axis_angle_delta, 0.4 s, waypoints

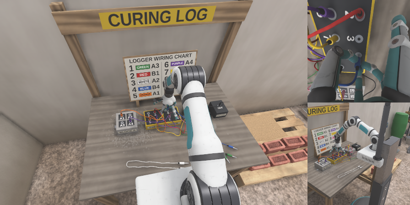R 680 -56 87, -2 -3 -100, 62 -79 1, 14, tips 0 -16 132, 105 -34 136, 9 11 131, -8 12 132, -104 -34 136. Base. Camera 21 173 976, 63 -12 -77, -18 -98 0

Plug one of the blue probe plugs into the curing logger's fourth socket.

position: -0.1 0.0 2.2; rotation: 0.60 -0.80 0.01 1.8; gripper: 2.2; thumb: 0.0 -0.3 0.0; index: 0.8 -0.2 -0.6; middle: 0.3 0.5 0.2; ring: -0.4 0.3 0.1; little: -0.9 -0.3 -0.7
base: 0.0 0.0 0.0
